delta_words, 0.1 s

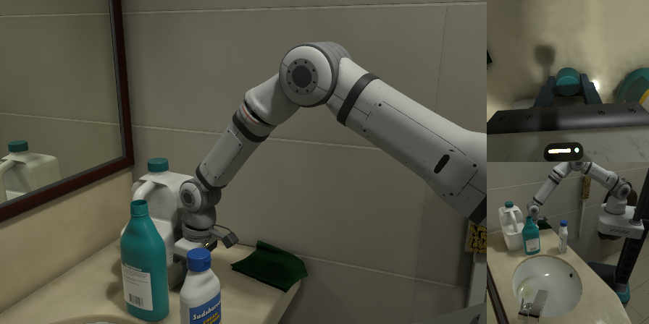R -119 555 899, -11 99 6, -45 1 -89, 39. Camera 572, 0 29 96, 100 1 0

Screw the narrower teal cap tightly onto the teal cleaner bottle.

R right 3 down 1 near 1 tipnear 1 tipright 1 close 2
